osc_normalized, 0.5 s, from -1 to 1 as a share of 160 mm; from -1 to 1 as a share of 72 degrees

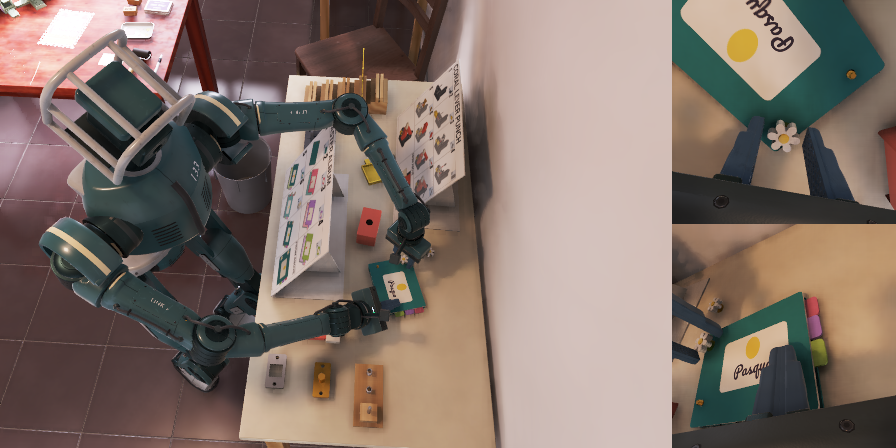R 587 191 29, 37 77 -52, 72 -59 -36, 0. L 544 319 32, 0 0 -100, -98 18 0, 36. Base. Camera 759 -392 1354, -28 45 -85, 84 54 2

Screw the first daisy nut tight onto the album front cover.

[0.000, 0.000, 0.000, 0.000, 0.000, 0.000, 1.00, 0.000, 0.001, 0.002, 0.002, -0.002, 0.830, 0.34, 0.000, 0.000, 0.000]
